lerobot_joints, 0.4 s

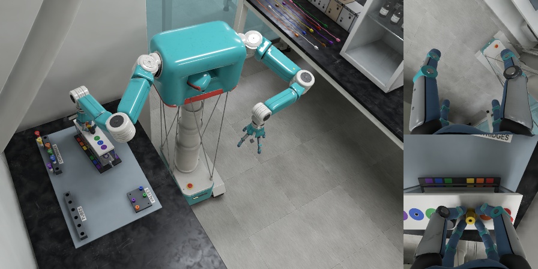R joints 72 46 129 130 105 84 -133, 18 -571 158, 0 0 -100, -85 53 0, 26, tips 0 -20 123, 20 0 123, 0 20 123, -20 0 123. L joints 67 43 -71 111 -104 88 -10, 394 138 152, 0 0 -100, 0 -100 0, 126, tips 0 73 123, 73 0 123, 0 -73 123, -73 0 123. Torso joints 505. Base. Camera 1141 -642 1483, -52 33 -79, 44 89 9
{"right_j1.pos": 72.5, "right_j2.pos": 46.2, "right_j3.pos": 128.6, "right_j4.pos": 130.4, "right_j5.pos": 104.7, "right_j6.pos": 83.6, "right_j7.pos": -133.3, "right_grip.pos": 20, "right_thumb_x.pos": 0.0, "right_thumb_y.pos": -19.6, "right_thumb_z.pos": 123.2, "right_index_x.pos": 19.7, "right_index_y.pos": 0.0, "right_index_z.pos": 122.7, "right_middle_x.pos": 0.0, "right_middle_y.pos": 19.6, "right_middle_z.pos": 122.7, "right_ring_x.pos": -19.7, "right_ring_y.pos": 0.0, "right_ring_z.pos": 123.1, "left_j1.pos": 67.5, "left_j2.pos": 43.1, "left_j3.pos": -71.4, "left_j4.pos": 110.7, "left_j5.pos": -103.9, "left_j6.pos": 87.5, "left_j7.pos": -10.4, "left_grip.pos": 100, "left_thumb_x.pos": 0.0, "left_thumb_y.pos": 72.7, "left_thumb_z.pos": 123.1, "left_index_x.pos": 72.8, "left_index_y.pos": 0.0, "left_index_z.pos": 123.1, "left_middle_x.pos": 0.0, "left_middle_y.pos": -72.8, "left_middle_z.pos": 123.1, "left_ring_x.pos": -72.8, "left_ring_y.pos": 0.0, "left_ring_z.pos": 123.1, "t1.pos": 505.5, "forward.pos": 0.0, "left.pos": 0.0, "turn_left.pos": 0.0}

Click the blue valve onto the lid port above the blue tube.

{"right_j1.pos": 81.5, "right_j2.pos": 50.2, "right_j3.pos": 124.1, "right_j4.pos": 131.7, "right_j5.pos": 98.5, "right_j6.pos": 77.8, "right_j7.pos": -134.2, "right_grip.pos": 23, "right_thumb_x.pos": 0.0, "right_thumb_y.pos": -21.6, "right_thumb_z.pos": 123.2, "right_index_x.pos": 21.7, "right_index_y.pos": 0.0, "right_index_z.pos": 122.7, "right_middle_x.pos": 0.0, "right_middle_y.pos": 21.6, "right_middle_z.pos": 122.7, "right_ring_x.pos": -20.8, "right_ring_y.pos": 0.0, "right_ring_z.pos": 123.1, "left_j1.pos": 67.5, "left_j2.pos": 43.1, "left_j3.pos": -71.3, "left_j4.pos": 110.6, "left_j5.pos": -103.8, "left_j6.pos": 87.5, "left_j7.pos": -10.5, "left_grip.pos": 100, "left_thumb_x.pos": 0.0, "left_thumb_y.pos": 72.7, "left_thumb_z.pos": 123.1, "left_index_x.pos": 72.8, "left_index_y.pos": 0.0, "left_index_z.pos": 123.1, "left_middle_x.pos": 0.0, "left_middle_y.pos": -72.8, "left_middle_z.pos": 123.1, "left_ring_x.pos": -72.8, "left_ring_y.pos": 0.0, "left_ring_z.pos": 123.1, "t1.pos": 504.8, "forward.pos": -0.1, "left.pos": 0.0, "turn_left.pos": 0.0}
